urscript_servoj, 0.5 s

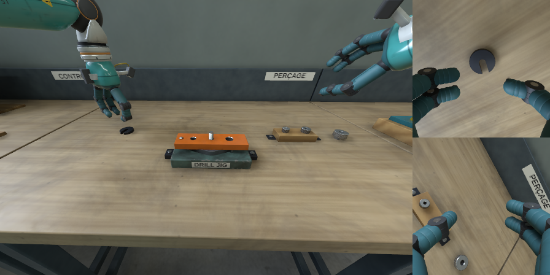R joints 51 86 -49 122 -135 41 -88, 540 -290 1015, 78 22 -58, 61 -47 64, 60, tips 0 -39 145, 12 38 146, -12 38 146. L joints 74 47 -58 67 -102 91 -93, 569 255 899, 0 0 -100, -58 -82 0, 48, tips 0 34 131, 12 -31 131, -12 -31 131. Torso joints 486. Base. Head 0 32. Camera 198 0 1064, 85 0 -53, 0 -100 0
servoj([0.8865, 1.5083, -0.8508, 2.1255, -2.3516, 0.7121, -1.5277]) # right
rq_move(134) # right
set_thumb([0.000, -0.039, 0.145]) # right
set_index([0.012, 0.038, 0.146]) # right
set_middle([-0.012, 0.038, 0.146]) # right
servoj([1.2918, 0.8264, -1.0118, 1.1765, -1.7729, 1.5842, -1.6145]) # left
rq_move(158) # left
set_thumb([0.000, 0.034, 0.131]) # left
set_index([0.012, -0.031, 0.131]) # left
set_middle([-0.012, -0.031, 0.131]) # left
set_torso([0.486])
set_base([0.000, 0.000, 0.0000])
set_head([0.0008, 0.5584])

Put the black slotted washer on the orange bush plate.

servoj([1.2729, 0.7832, -1.0307, 1.1220, -1.7942, 1.5387, -1.6318]) # left
rq_move(159) # left
set_thumb([0.000, 0.032, 0.130]) # left
set_index([0.012, -0.032, 0.131]) # left
set_middle([-0.012, -0.031, 0.130]) # left
set_base([0.000, 0.000, 0.0002])
set_head([-0.0008, 0.5565])
